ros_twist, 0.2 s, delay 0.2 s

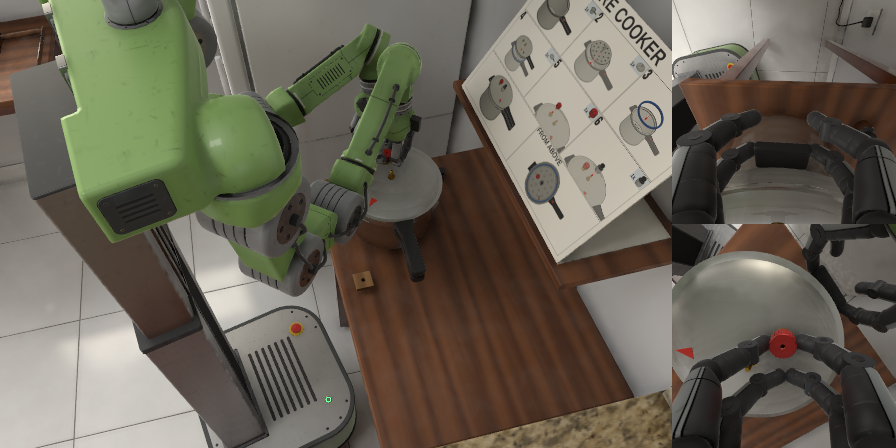R 452 87 973, 0 0 -100, 79 61 0, 21, tips 18 -19 147, 18 18 147, -18 8 143, -18 -6 143. L 465 195 902, -6 -25 -97, 98 -21 0, 43, tips 18 30 147, 18 -30 147, -18 -35 147, -18 34 147. Base. Camera 25 -636 1911, 20 54 -82, 91 -42 -5

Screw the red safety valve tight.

right_twist: {linear: {x: 0.018, y: 0.027, z: 0.003}, angular: {x: 0.01, y: -0.04, z: 1.72}}
right_gripper: {position: 0.033}
right_thumb: {thumb_x: 0.000, thumb_y: -0.032, thumb_z: -0.005}
right_index: {index_x: 0.000, index_y: 0.026, index_z: 0.000}
right_middle: {middle_x: 0.000, middle_y: 0.049, middle_z: 0.010}
right_ring: {ring_x: 0.000, ring_y: -0.058, ring_z: 0.010}
left_twist: {linear: {x: 0.000, y: 0.000, z: 0.000}, angular: {x: 0.00, y: 0.00, z: 0.00}}
left_gripper: {position: 0.044}
left_thumb: {thumb_x: 0.000, thumb_y: 0.000, thumb_z: 0.000}
left_index: {index_x: 0.000, index_y: 0.000, index_z: 0.000}
left_middle: {middle_x: 0.000, middle_y: 0.000, middle_z: 0.000}
left_ring: {ring_x: 0.000, ring_y: 0.000, ring_z: 0.000}
cmd_vel: {linear: {x: 0.000, y: 0.000}, angular: {z: 0.00}}
